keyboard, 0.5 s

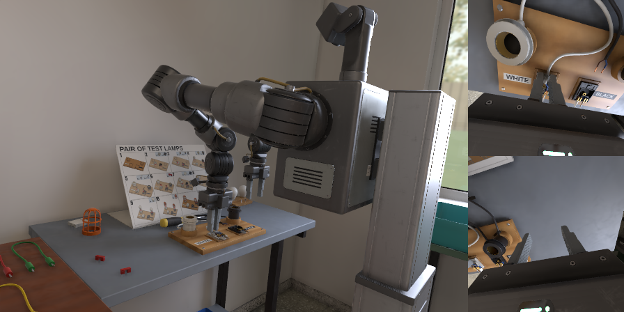R 111 306 1256, 0 100 0, 69 0 73, 60. L -36 360 990, -1 100 1, 69 0 73, 12. Base. Camera 403, 1 12 99, 100 -9 0

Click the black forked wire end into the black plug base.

R> a74 r7 s69 x34 L> a59 r28 s73 e3
